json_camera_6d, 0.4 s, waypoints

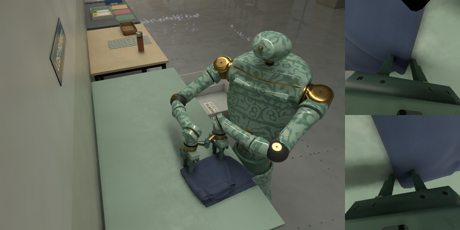R 78 270 1182, -6 89 46, 44 44 -79, 45. L 241 215 1245, 5 86 51, -44 -44 78, 45. Base. Camera 1791, -3 -78 -63
{"right": {"position": [0.078, 0.270, 1.182], "rotation": [0.898, -0.151, 0.414, 0.436, 0.436, -0.787], "gripper": 0.045}, "left": {"position": [0.241, 0.215, 1.245], "rotation": [-0.897, 0.261, -0.356, -0.439, -0.438, 0.784], "gripper": 0.045}, "base": [0.000, 0.000, 0.000]}

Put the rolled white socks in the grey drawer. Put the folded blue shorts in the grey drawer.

{"right": {"position": [0.079, 0.274, 1.182], "rotation": [0.899, -0.149, 0.412, 0.435, 0.417, -0.798], "gripper": 0.039}, "left": {"position": [0.243, 0.219, 1.244], "rotation": [-0.898, 0.264, -0.352, -0.436, -0.425, 0.793], "gripper": 0.040}, "base": [0.000, 0.000, 0.000]}
